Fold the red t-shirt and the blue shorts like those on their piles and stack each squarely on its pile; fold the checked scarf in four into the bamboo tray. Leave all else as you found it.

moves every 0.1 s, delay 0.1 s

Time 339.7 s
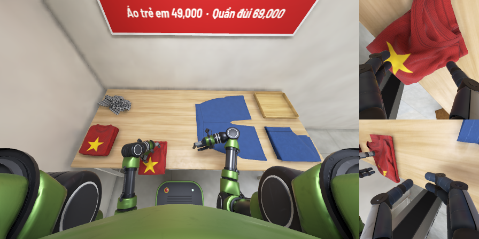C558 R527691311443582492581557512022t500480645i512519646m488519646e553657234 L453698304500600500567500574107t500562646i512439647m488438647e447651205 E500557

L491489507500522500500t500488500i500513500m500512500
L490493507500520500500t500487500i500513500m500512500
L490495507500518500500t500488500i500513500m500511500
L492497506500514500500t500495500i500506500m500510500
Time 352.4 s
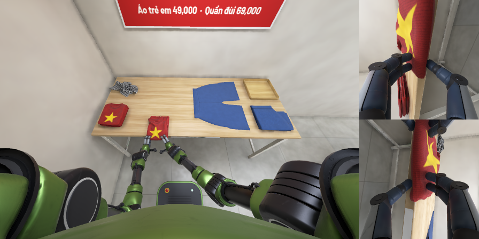C558 R466732344448531580483405526023t500480645i512520647m488520647e544655251 L435732344503531595499595469023t500520645i512479646m488480647e448655222 E500557

Rt500505500i500495500m500495500 Lt500495500i500504500m500505500
Rt500505500i500495500m500495500 Li500504500m500505500
Rt500505500i500495500m500494500 Lt500495500i500504500m500505500
Rt500505500i500495500m500494500 Lt500495500i500504500m500505500
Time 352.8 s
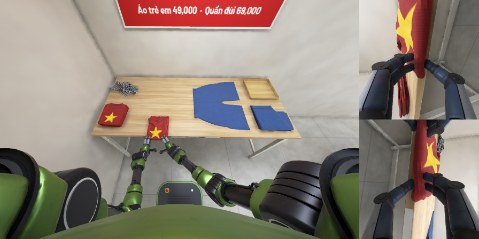C558 R466732344448531580483405526012t500485645i512514647m488515647e544655251 L435732344503531595499595469014t500515645i512483646m488485647e448655222 E500557

Rt500505500i500495500m500494500 Lt500495500i500504500m500505500
Rt500505500i500494500m500493499 Lt500495500i500505500m500506500
Rt500506500i500494499m500493499 Lt500495500i500505500m500506499
Rt500501500i500493499m500492499 Lt500494500i500506500m500507499
Rt500501499i500492499m500491499 Lt500499499i500507499m500508498
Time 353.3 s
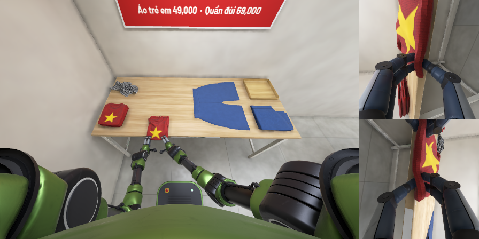C558 R466732344448531580483405526005t500489647i512511648m488511648e544655251 L435732344503531595499595469006t500511646i512487648m488489648e448655222 E500557

Ri500492499m500496498 Li500508499
Ri500491499 Li500509498m500504498
Rt500510496i500492496m500490496 Li500508499
Rt500522489i500484491m500480491 Li500509499
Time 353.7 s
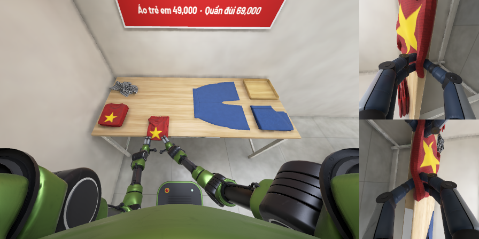C558 R466732344448531580483405526006t500486647i512507649m488510648e544655251 L435732344503531595499595469006t500514646i512490648m488490648e448655222 E500557

Rt500532481i500476485m500472485 Lt500497499
Rt500534479i500473484m500470483 L500499499t500492497i500508496m500508497
Lt500479490i500517490m500517492
Lt500469482i500525485m500525487
Lt500467479i500528483m500527485
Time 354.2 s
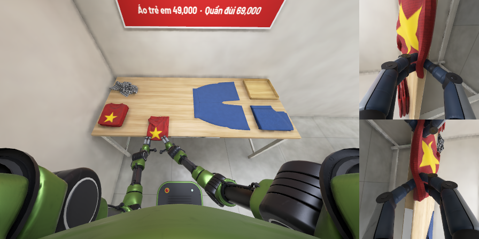C558 R466732344448531580483405526003t500488646i512507647m488508648e544655251 L435732344503531595499595469004t500513646i512492648m488491647e448655223 E500557

Lt500468480
hold
Lt500469481
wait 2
R500495500 L500495500500501500500
R500489501500501500500 L501489500
R500482502 L501481502
